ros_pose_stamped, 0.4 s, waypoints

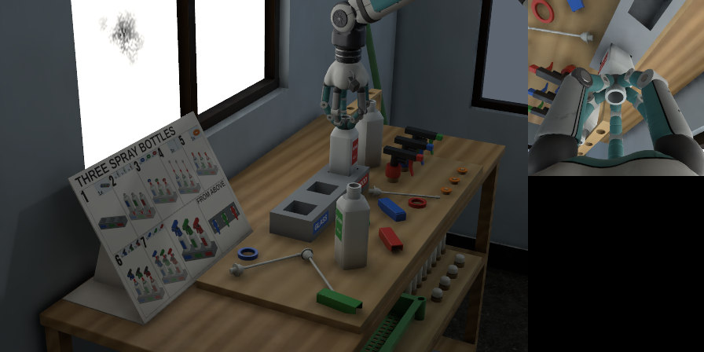R 678 -138 195, 0 0 -100, 93 -37 0, 21, tips 0 -19 145, 17 -6 146, 11 14 145, -11 15 146, -18 -6 145. Base. Camera -51 1645 882, 43 -81 -40, -88 -47 1
pose: {position: {x: 0.6783, y: -0.1382, z: 0.1955}, orientation: {x: -0.829, y: -0.559, z: -0.001, w: 0.002}}
gripper: {position: 0.0205}
thumb: {thumb_x: 0.0000, thumb_y: -0.0187, thumb_z: 0.1455}
index: {index_x: 0.0173, index_y: -0.0062, index_z: 0.1456}
middle: {middle_x: 0.0108, middle_y: 0.0141, middle_z: 0.1454}
ring: {ring_x: -0.0111, ring_y: 0.0146, ring_z: 0.1455}
little: {little_x: -0.0175, little_y: -0.0061, little_z: 0.1451}
base: {forward: 0.0000, left: 0.0000, turn_left: 0.000}

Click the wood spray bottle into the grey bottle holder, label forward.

pose: {position: {x: 0.6766, y: -0.1376, z: 0.1798}, orientation: {x: -0.829, y: -0.559, z: -0.002, w: 0.001}}
gripper: {position: 0.0058}
thumb: {thumb_x: 0.0000, thumb_y: 0.0004, thumb_z: 0.1344}
index: {index_x: -0.0087, index_y: 0.0028, index_z: 0.1274}
middle: {middle_x: -0.0052, middle_y: -0.0070, middle_z: 0.1274}
ring: {ring_x: 0.0049, ring_y: -0.0075, ring_z: 0.1274}
little: {little_x: 0.0075, little_y: 0.0028, little_z: 0.1281}
base: {forward: -0.0001, left: -0.0001, turn_left: 0.000}
